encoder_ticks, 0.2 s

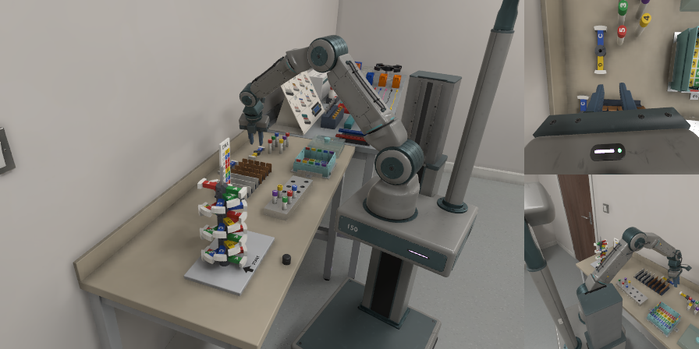R joints 90 39 -2 89 -22 47 81, -21 -594 901, -30 -12 -95, -37 93 0, 28. Torso joints 471. Base. Camera 1112 292 1491, -71 -54 -46, -61 79 2
3069,2488,2022,3058,1796,2586,2972,28,471,0,0,2048

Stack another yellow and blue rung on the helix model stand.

3087,2571,2004,2956,1812,2606,2982,28,471,0,0,2048
